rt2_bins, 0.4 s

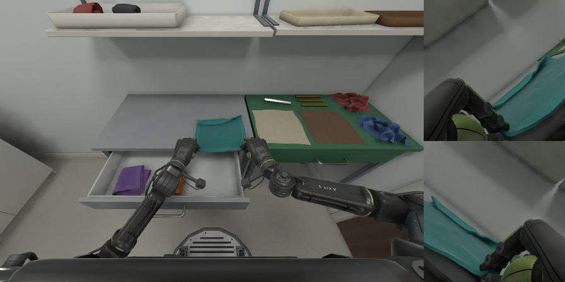R 471 -139 797, 65 19 -74, 71 20 67, 0, tips 15 37 125, 24 49 125, 7 52 127, -10 40 64, -21 39 57. L 472 66 793, 65 -18 -74, -71 21 -67, 0, tips 15 -36 126, 25 -48 125, 7 -51 127, -10 -40 66, -21 -39 60. Base. Head 0 50. Camera 98 -1 1280, 64 0 -76, 0 -100 0

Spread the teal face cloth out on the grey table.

0 127 128 129 128 128 128 255 128 128 128 128 128 128 128 128 129 128 128 125 129 129 126 128 128 129 128 130 128 255 129 118 125 127 132 127 127 133 126 128 128 125 129 128 125 128 128 128 128 128
